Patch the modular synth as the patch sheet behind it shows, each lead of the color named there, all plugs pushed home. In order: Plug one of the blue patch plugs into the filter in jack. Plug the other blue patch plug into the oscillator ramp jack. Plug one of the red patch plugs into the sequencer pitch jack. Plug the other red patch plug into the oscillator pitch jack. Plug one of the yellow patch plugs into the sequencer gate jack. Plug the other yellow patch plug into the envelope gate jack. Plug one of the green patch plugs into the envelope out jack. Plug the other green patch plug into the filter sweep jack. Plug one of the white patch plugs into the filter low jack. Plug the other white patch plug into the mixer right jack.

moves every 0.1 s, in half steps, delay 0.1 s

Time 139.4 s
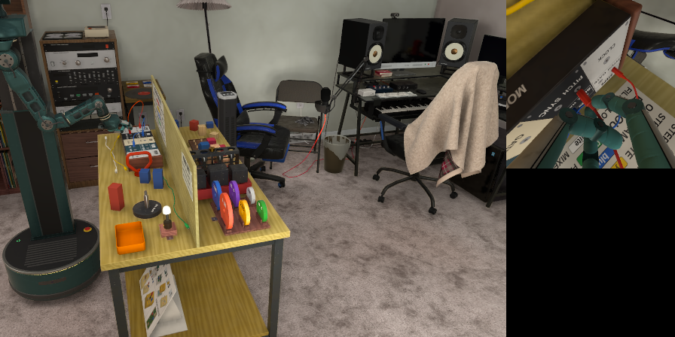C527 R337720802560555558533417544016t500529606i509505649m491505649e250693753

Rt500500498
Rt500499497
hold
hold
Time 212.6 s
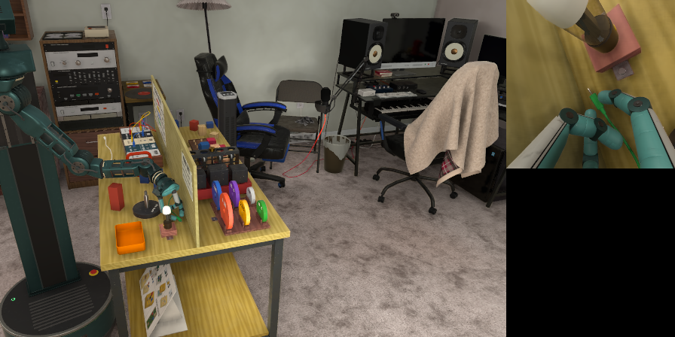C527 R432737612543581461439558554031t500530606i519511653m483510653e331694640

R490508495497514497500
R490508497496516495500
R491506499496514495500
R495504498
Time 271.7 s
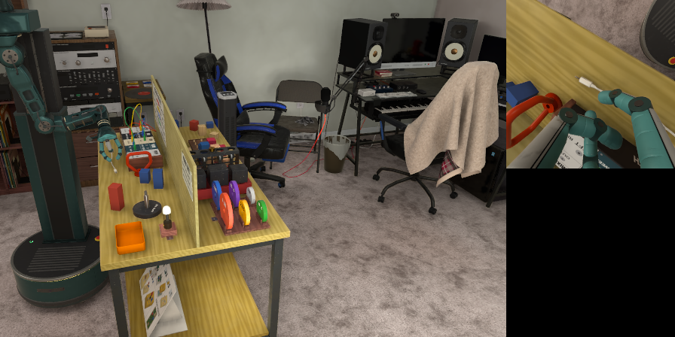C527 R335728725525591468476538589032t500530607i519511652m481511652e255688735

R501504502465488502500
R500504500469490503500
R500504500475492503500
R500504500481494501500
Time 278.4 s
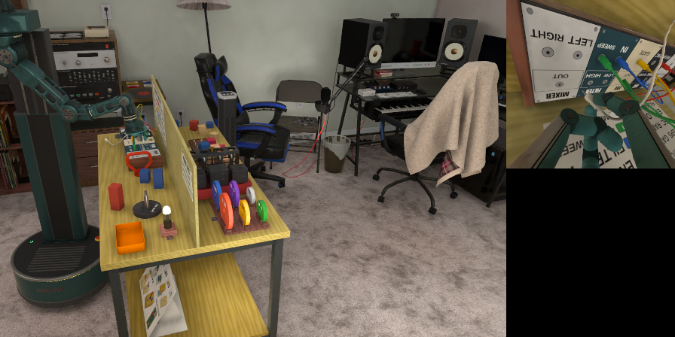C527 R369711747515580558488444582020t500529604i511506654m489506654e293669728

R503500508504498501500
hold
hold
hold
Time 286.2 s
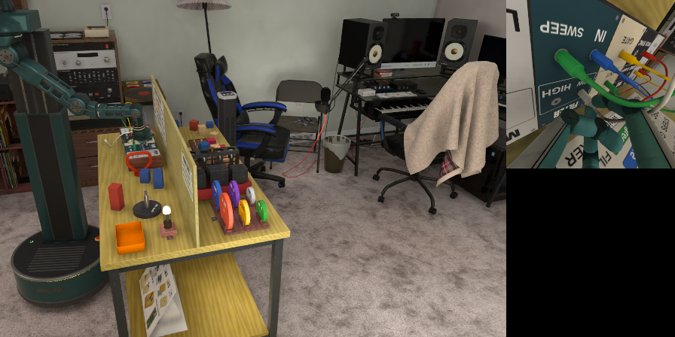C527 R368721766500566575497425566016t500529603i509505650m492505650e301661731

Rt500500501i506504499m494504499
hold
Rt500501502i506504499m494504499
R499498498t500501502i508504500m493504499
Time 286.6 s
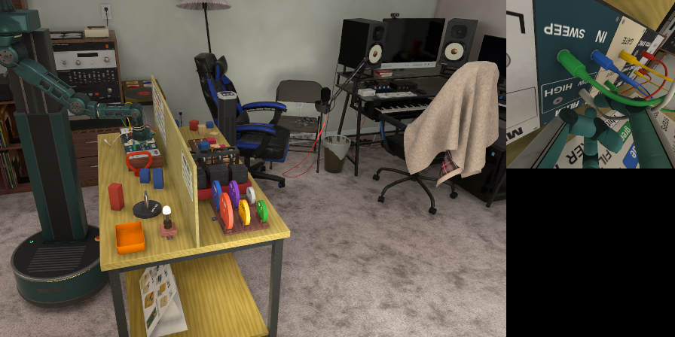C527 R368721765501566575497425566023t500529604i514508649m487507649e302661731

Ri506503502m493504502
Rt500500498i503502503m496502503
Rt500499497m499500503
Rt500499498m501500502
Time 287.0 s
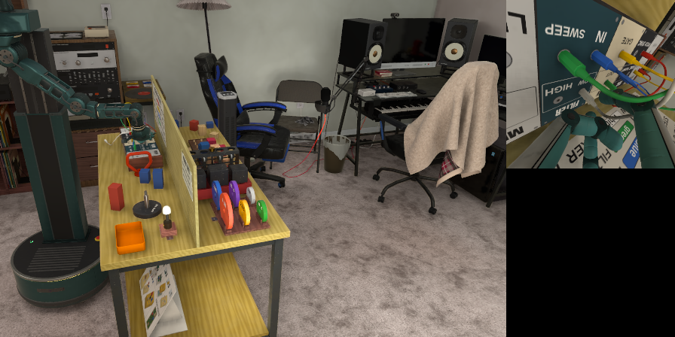C527 R368721765501566575497425566033t500529604i520511651m480511651e302661731

hold
Ri499500501
Rt500500501
hold
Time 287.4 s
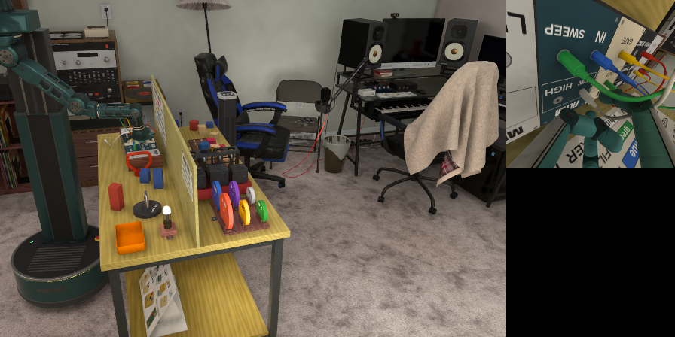C527 R368721765500566575497425566032t500529603i519511653m481511652e302661731

R499500498498500501500t500501502
R503496484488508502500t500501502
R508488469477518502500t500501502
R508484457477526502500
R506482453482530502500
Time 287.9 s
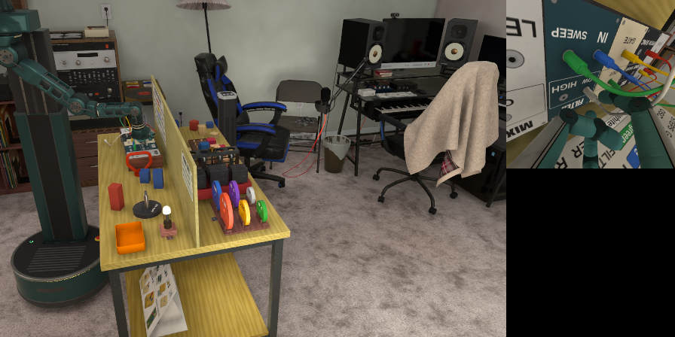C527 R369720762504572570502430572032t500530606i519511653m481511652e301662731

R503482450488534502500
R499478451494536500500
R491480452500538500500
R486482456504538499500
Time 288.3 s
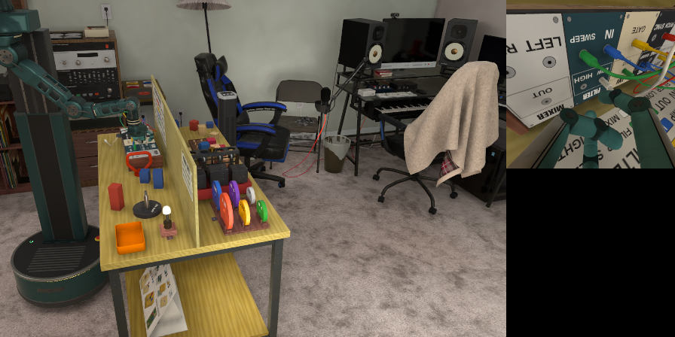C527 R370716752519578560520438576032t500530606i519511653m481511652e297666729

R479484461506536498500
R472486463506536498500
R465488468508536497500
R457488471509536495500
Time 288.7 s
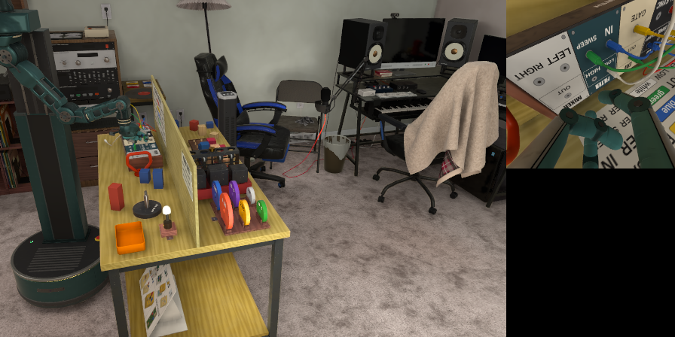C527 R367712743535576555538435566032t500530606i519511653m481511652e289673726

R450490474508536493500
R447494477507534491500
R453498483506528493500
R473500491505516496500
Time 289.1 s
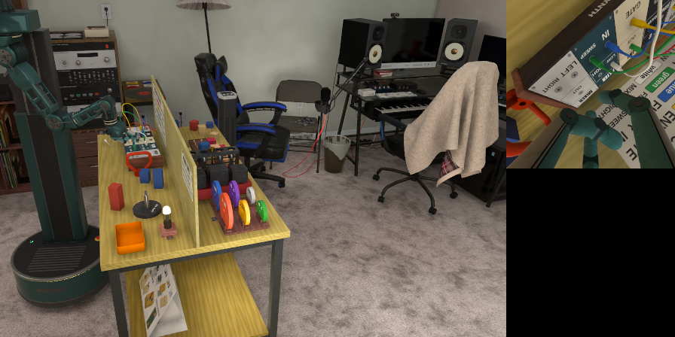C527 R357710737552571547550430550032t500530606i519511653m481511652e275681724

R493500498
hold
hold
hold
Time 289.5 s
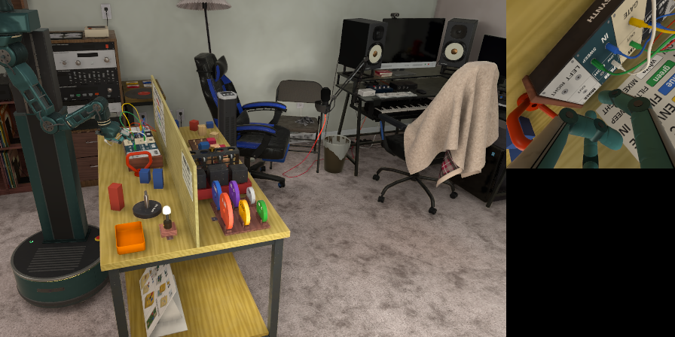C527 R354710736557569545552428545032t500530606i519511653m481511652e270683725

R482500496501508497500
R479498495
R486500497499506498500
hold
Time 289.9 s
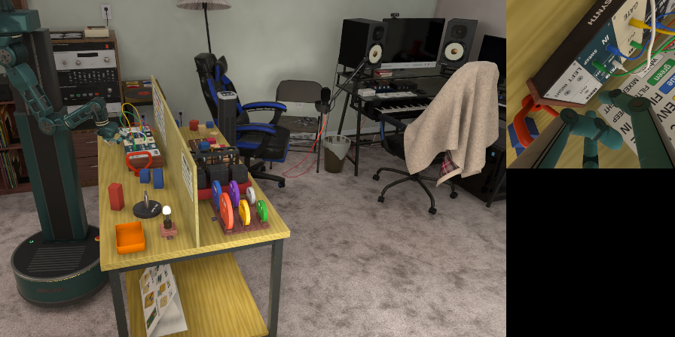C527 R352710735559568543553427543032t500530606i519511653m481511652e267684725

R501502502500500500500
hold
R497500499
R488498496501506497500
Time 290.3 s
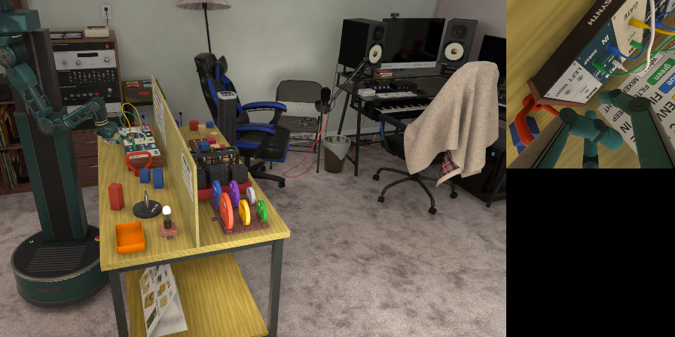C527 R352710735560568543553427543032t500530606i519511653m481511652e267685725

R488498496
hold
R500500500
hold
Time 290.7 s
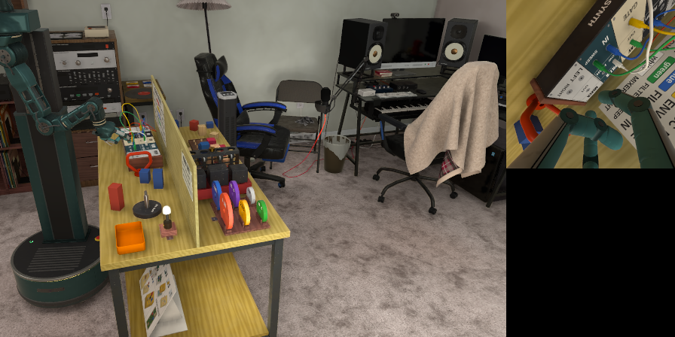C527 R350710735562567541553426541032t500530606i519511653m481511652e264685725

hold
R488508507508508499500
R473514514518514498500
R459516521525518497500
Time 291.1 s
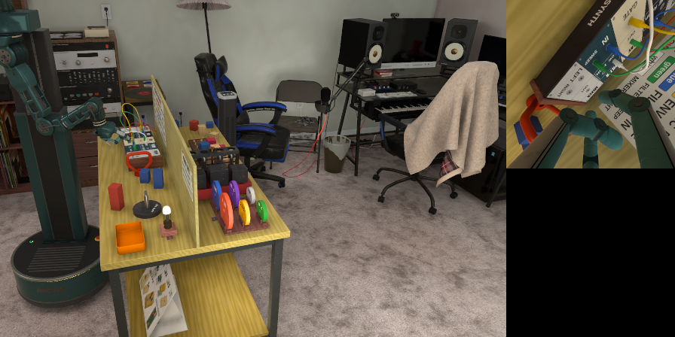C527 R350710735562566541554425539032t500530606i519511653m481511652e263686725

R454514525527520499500
R448512527529522504500
R447510530532522507500
R446508533532520512500
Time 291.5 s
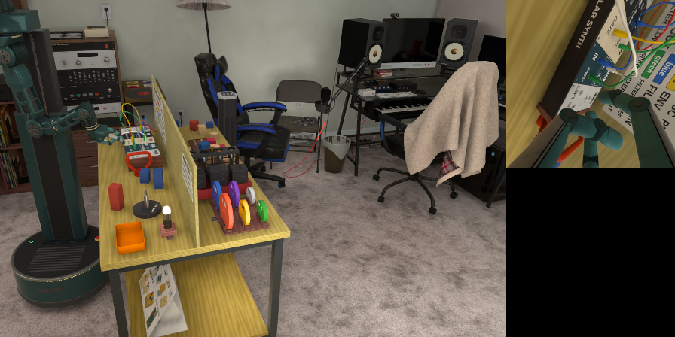C527 R341713740568558544558420516032t500530606i519511653m481511652e250689726

R448508534531518514500
R451506535530516517500
R454506536528516519500
R458506537528514524500
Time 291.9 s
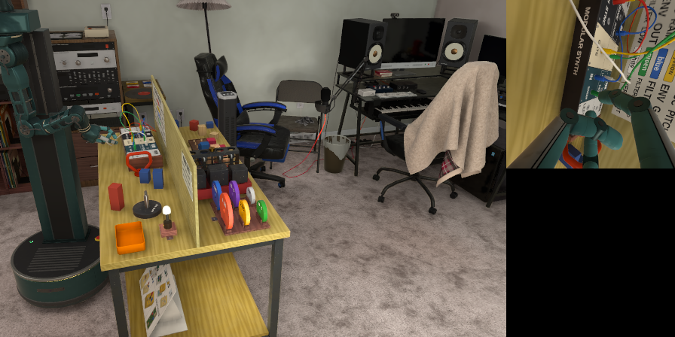C527 R330715747569555546566425490032t500530606i519511653m481511652e239690728

R462506537527514526500
R468508540527512526500
R468510541525512527500
R472510540523512528500
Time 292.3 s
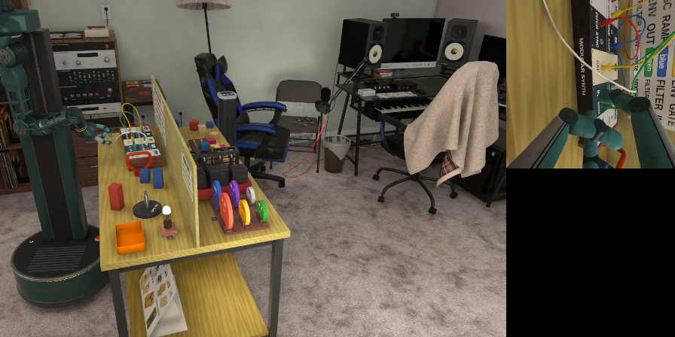C527 R322716755564558550576442470032t500530606i519511653m481511652e235690729

R475510541522510530500
R479510542521510533500
R482512543519508534500
R484512544517508534500
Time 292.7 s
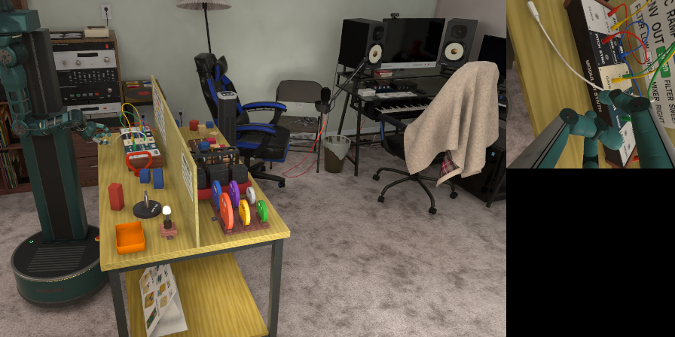C527 R316718764556563554583465456032t500530606i519511653m481511652e234690728

R487512545517508534500
R487512547515508535500
R487514547513506536500
R489514546511506536500
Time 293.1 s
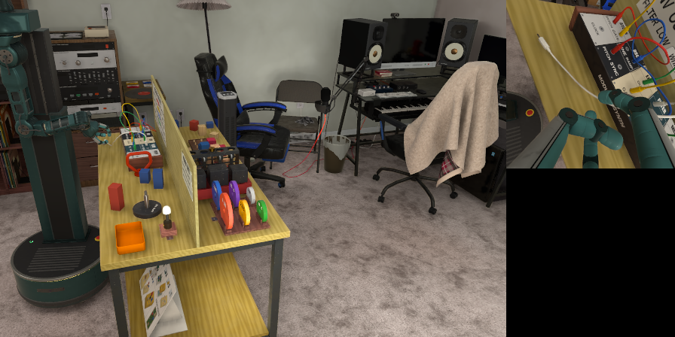C527 R313721773543569559585491448032t500530606i519511653m481511652e238690728

R491512546509506537500
R491512546507506538500
R491510546507506538500
R491510544505506537500
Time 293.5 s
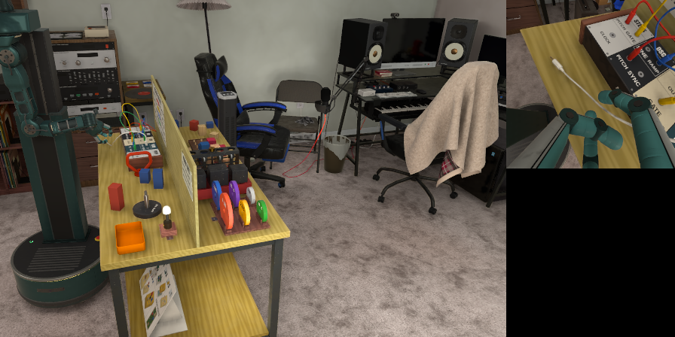C527 R310724783526574562582517445032t500530606i519511653m481511652e244690729

R492510541503506537500
R492510541501506538500
R491508539501506538500
R492508535499506537500
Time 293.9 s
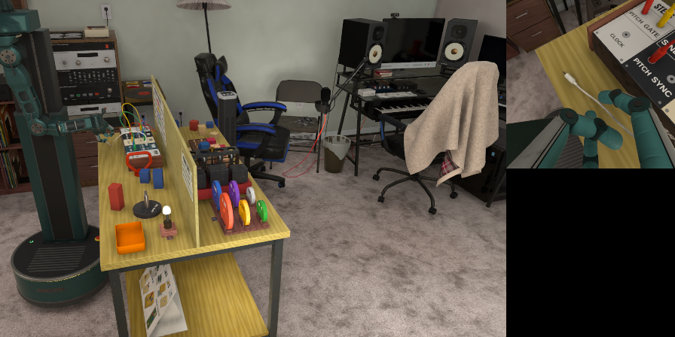C527 R308726792508578562571539442032t500530606i519511653m481511652e251689731

R492508531497508537500
R493506528497508537500
R496506523496508536500
R496506518495508532500
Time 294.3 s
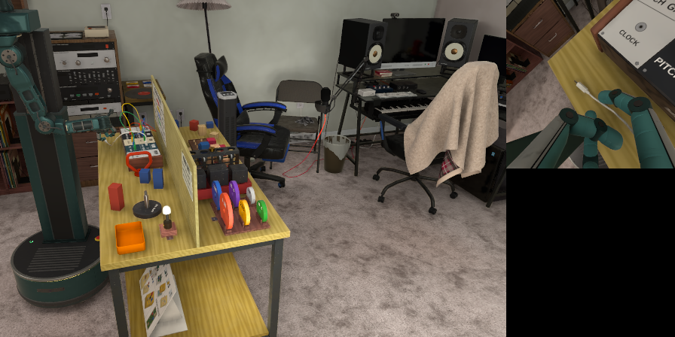C527 R305728799490579561555555437032t500530606i519511653m481511652e258687734

R496506512495508527500
R499504509497506520500
R498502505497506516500
R499502503497504514500
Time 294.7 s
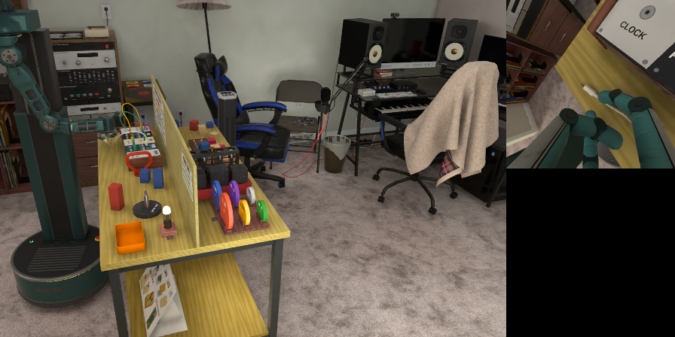C527 R304729802477577559540563433032t500530606i519511653m481511652e262686736

R499502503496504512500
R501502502498502507500
hold
hold
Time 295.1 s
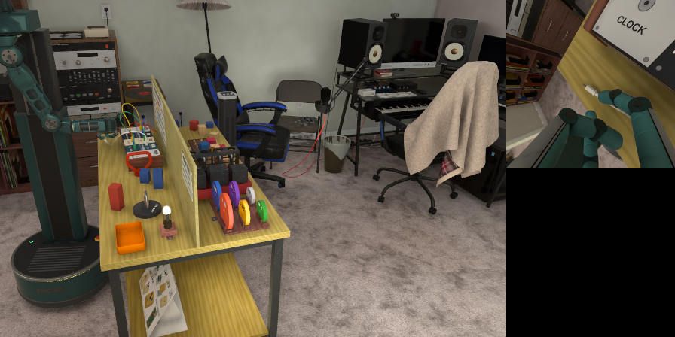C527 R304730802473577558533564431032t500530606i519511653m481511652e264685737

hold
R491512516500498500500
R483524530500496500500
R481530535500494500500
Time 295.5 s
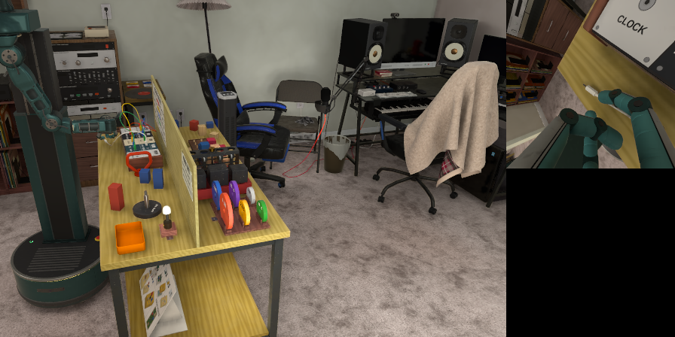C527 R304730803472576558533565431032t500530606i519511653m481511652e264685737

R486530526500494500500
R491532516
R495530508
R498518505
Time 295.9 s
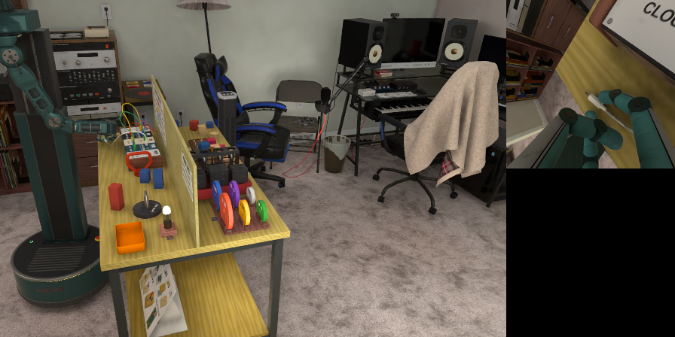C527 R300737809470576557535565432032t500530606i519511653m481511652e266684740

hold
Ri502501501m499500501
Ri503502501
Ri493496501m507496501
hold
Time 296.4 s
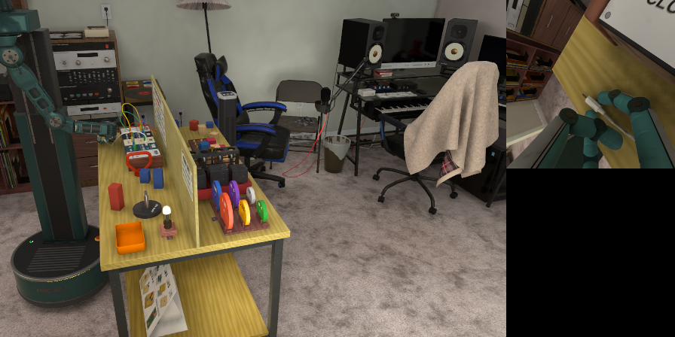C527 R300739809470576557535565432031t500530606i518510652m482510652e267684740

Rm507496500
Rm507496500
Rm507496499
hold
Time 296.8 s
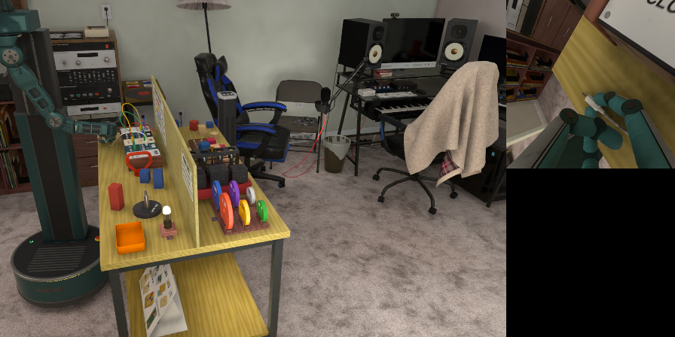C527 R300739809470576557535565432022t500530606i513507654m488507654e266684740

Ri497499499m506497498
hold
Rt500499499
Rt500499498m506498498
Rm506498498
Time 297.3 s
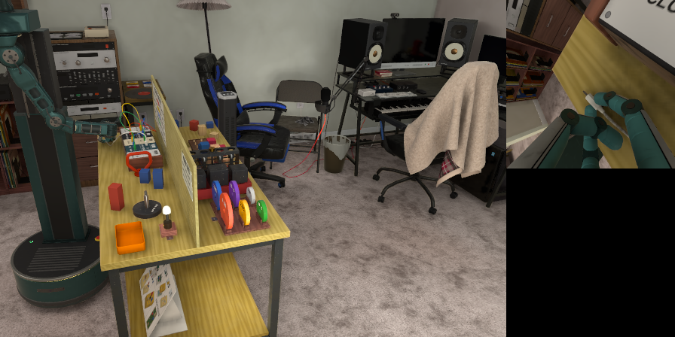C527 R300739809470576557535565432021t500529605i513507654m489506655e266684740

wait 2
Rt500501502i493496498m507496496
Ri486492492m511494493
hold
Rt500499498m511494494
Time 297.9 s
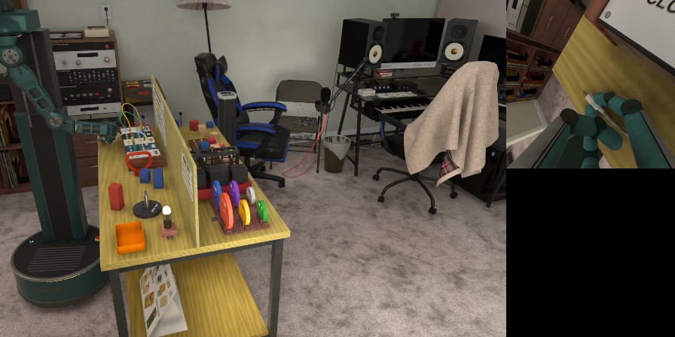C527 R300739809470576557535565432021t500530606i512507654m489506654e266684740

Ri488493493
hold
hold
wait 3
R499482498
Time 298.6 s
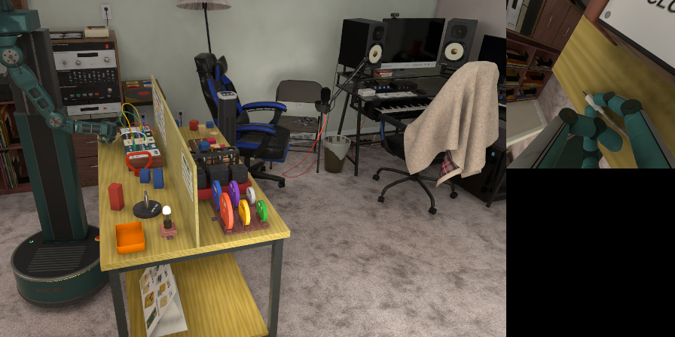C527 R300739809470576557535565432020t500529604i512507653m489506654e266684740

R499466498501498497500
R499466498505492485500
R499482498510484475500
R501492496512480470500
